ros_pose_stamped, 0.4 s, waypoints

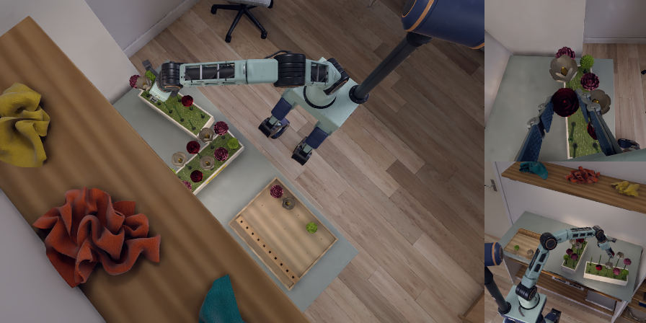R 527 -480 273, 14 -48 -86, -96 -27 -1, 46. Base. Camera 647 80 1260, -13 -12 -98, -66 75 0
pose: {position: {x: 0.5273, y: -0.4800, z: 0.2727}, orientation: {x: 0.768, y: -0.585, z: 0.209, w: 0.155}}
gripper: {position: 0.0461}
base: {forward: 0.0000, left: 0.0000, turn_left: 0.000}

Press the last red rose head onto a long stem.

pose: {position: {x: 0.5271, y: -0.4798, z: 0.2618}, orientation: {x: 0.768, y: -0.585, z: 0.209, w: 0.155}}
gripper: {position: 0.0364}
base: {forward: 0.0000, left: 0.0000, turn_left: -0.001}
